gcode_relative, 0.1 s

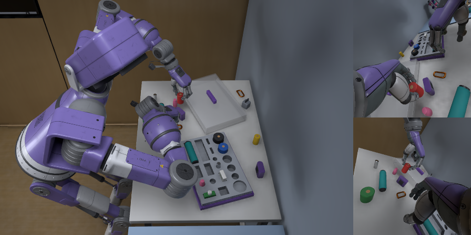R 320 109 106, 1 0 -100, 70 71 0, 50, tips 14 15 124, 24 79 125, 7 79 126, -10 40 66. L 378 285 108, 0 0 -100, -80 60 0, 24, tips 15 -26 124, 23 -65 125, 6 -65 125, -10 -43 56. Base. Camera 350 -761 1141, 1 66 -75, 100 -1 0

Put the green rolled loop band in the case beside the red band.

T1 G91 G1 X-13.4 Y11.9 Z-0.6 A0.1 B0.0 C3.8 S49.9
T2 G91 G1 X17.9 Y-17.8 Z0.5 A-0.2 B-0.1 C0.3 S9.1
